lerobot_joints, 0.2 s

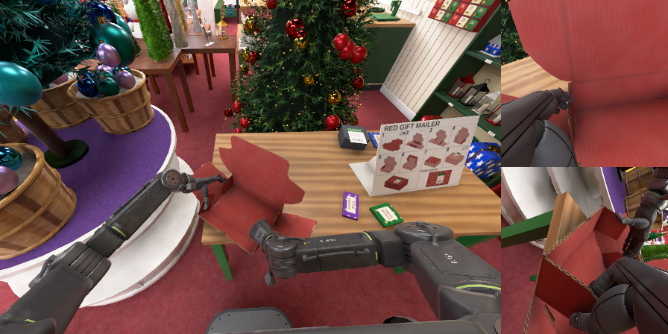R joints 42 37 -96 123 -6 -73 37, 372 -62 62, 38 -33 -87, 61 79 -4, 0, tips 13 31 105, 18 43 106, 4 44 105, -11 41 103, -24 42 92. L joints 32 31 -43 74 81 -52 -3, 530 103 68, -31 -50 -81, -89 45 7, 81, tips 13 32 89, 18 -110 90, 3 -111 91, -11 -111 87, -26 -105 71. Torso joints 800. Base. Head -3 49. Camera 129 -5 688, 66 -3 -75, -5 -100 0
{"right_j1.pos": 41.6, "right_j2.pos": 37.4, "right_j3.pos": -96.2, "right_j4.pos": 122.5, "right_j5.pos": -6.5, "right_j6.pos": -73.1, "right_j7.pos": 37.2, "right_grip.pos": 0, "right_thumb_x.pos": 12.8, "right_thumb_y.pos": 30.8, "right_thumb_z.pos": 104.5, "right_index_x.pos": 17.8, "right_index_y.pos": 43.2, "right_index_z.pos": 105.8, "right_middle_x.pos": 3.7, "right_middle_y.pos": 43.7, "right_middle_z.pos": 104.6, "right_ring_x.pos": -10.5, "right_ring_y.pos": 40.6, "right_ring_z.pos": 102.5, "right_little_x.pos": -23.5, "right_little_y.pos": 42.1, "right_little_z.pos": 91.9, "left_j1.pos": 32.4, "left_j2.pos": 30.6, "left_j3.pos": -42.9, "left_j4.pos": 74.3, "left_j5.pos": 80.5, "left_j6.pos": -52.4, "left_j7.pos": -2.7, "left_grip.pos": 100, "left_thumb_x.pos": 12.9, "left_thumb_y.pos": 31.5, "left_thumb_z.pos": 88.6, "left_index_x.pos": 17.5, "left_index_y.pos": -110.5, "left_index_z.pos": 89.5, "left_middle_x.pos": 3.2, "left_middle_y.pos": -110.7, "left_middle_z.pos": 90.9, "left_ring_x.pos": -10.5, "left_ring_y.pos": -111.1, "left_ring_z.pos": 87.5, "left_little_x.pos": -25.9, "left_little_y.pos": -104.6, "left_little_z.pos": 70.5, "t1.pos": 800.4, "forward.pos": 0.0, "left.pos": 0.0, "turn_left.pos": 0.0, "pan.pos": -2.8, "tilt.pos": 48.7}

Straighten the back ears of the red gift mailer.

{"right_j1.pos": 42.6, "right_j2.pos": 39.1, "right_j3.pos": -94.7, "right_j4.pos": 121.7, "right_j5.pos": -1.2, "right_j6.pos": -68.2, "right_j7.pos": 37.4, "right_grip.pos": 0, "right_thumb_x.pos": 18.4, "right_thumb_y.pos": 68.0, "right_thumb_z.pos": 80.4, "right_index_x.pos": 15.5, "right_index_y.pos": 20.7, "right_index_z.pos": 92.8, "right_middle_x.pos": 4.2, "right_middle_y.pos": 34.5, "right_middle_z.pos": 99.1, "right_ring_x.pos": -10.0, "right_ring_y.pos": 35.8, "right_ring_z.pos": 100.5, "right_little_x.pos": -23.2, "right_little_y.pos": 40.2, "right_little_z.pos": 91.7, "left_j1.pos": 33.1, "left_j2.pos": 30.1, "left_j3.pos": -43.8, "left_j4.pos": 72.7, "left_j5.pos": 79.9, "left_j6.pos": -53.8, "left_j7.pos": -1.2, "left_grip.pos": 100, "left_thumb_x.pos": 12.8, "left_thumb_y.pos": 31.6, "left_thumb_z.pos": 88.8, "left_index_x.pos": 5.5, "left_index_y.pos": -93.3, "left_index_z.pos": 97.3, "left_middle_x.pos": 3.5, "left_middle_y.pos": -110.6, "left_middle_z.pos": 91.3, "left_ring_x.pos": -10.6, "left_ring_y.pos": -111.3, "left_ring_z.pos": 87.5, "left_little_x.pos": -26.2, "left_little_y.pos": -105.2, "left_little_z.pos": 69.3, "t1.pos": 799.8, "forward.pos": 0.0, "left.pos": 0.0, "turn_left.pos": 0.0, "pan.pos": -2.8, "tilt.pos": 48.7}
